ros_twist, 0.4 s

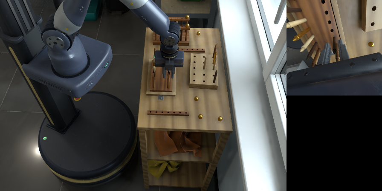R 445 149 77, 0 0 -100, 91 41 0, 22. Base. Camera 749 -577 992, -31 51 -80, 88 47 -4

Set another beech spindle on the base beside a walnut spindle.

twist: {linear: {x: 0.021, y: 0.028, z: 0.152}, angular: {x: 0.00, y: 0.00, z: 0.00}}
gripper: {position: 0.022}
cmd_vel: {linear: {x: 0.000, y: 0.000}, angular: {z: 0.000}}
